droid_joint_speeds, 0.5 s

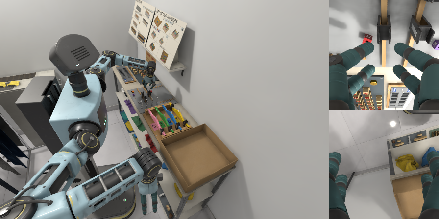R joints 47 117 -38 136 -69 85 117, 290 -375 215, 0 0 -100, 0 100 0, 112, tips 19 -66 131, 19 66 131, -19 66 131, -19 -66 131. L joints 82 84 -91 97 -105 88 -150, 410 521 88, -7 25 -97, -96 -27 0, 26, tips 18 21 131, 19 -21 131, -19 -22 131, -19 21 131. Torso joints 682. Base. Camera 260 -618 874, 20 71 -67, 98 -20 7

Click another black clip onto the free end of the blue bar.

[0.00, 0.00, 0.00, 0.00, 0.00, 0.00, 0.00, 0.00, 0.000, 0.000, 0.000, 0.000, 0.000, 0.000, 0.000, 0.000, 0.000, 0.000, 0.000, 0.000, -0.06, -0.03, -0.03, -0.03, -0.02, -0.09, 0.03, 0.77, 0.000, 0.000, 0.000, 0.000, 0.000, 0.000, 0.000, 0.000, 0.000, 0.000, 0.000, 0.000, 0.000, 0.000, 0.000, 0.000]
